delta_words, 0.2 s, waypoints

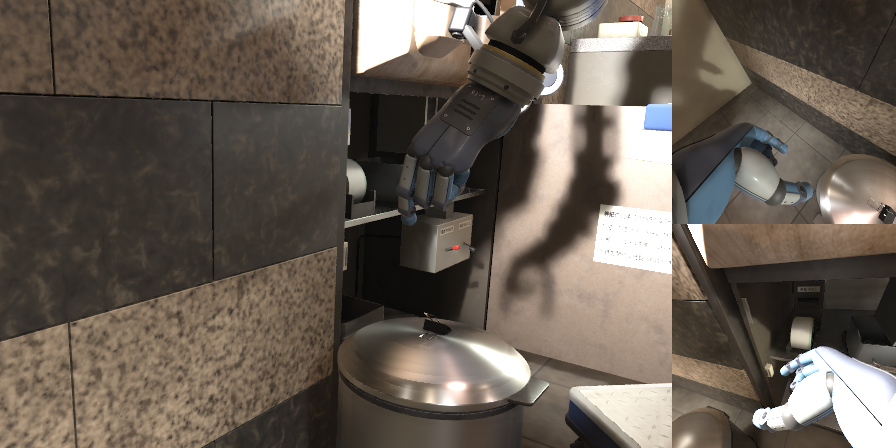R 190 72 993, -40 63 -66, -74 20 64, 36, tips 13 6 105, 13 72 106, 5 37 62, -9 34 56. L 94 85 545, 1 84 54, 74 -37 56, 31, tips 13 -10 105, 13 -69 105, 5 -37 62, -9 -34 56. Camera 680, 1 20 98, 100 -3 0

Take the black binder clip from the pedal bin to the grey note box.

R left 32 down 8 near 45 tipaway 2 cw 2 tipright 5t500500500i500500500m500500499r500500500 L left 12 up 3 tipnear 1 ccw 1 tipright 5 open 1t500500500i500500500m500500499r500500500
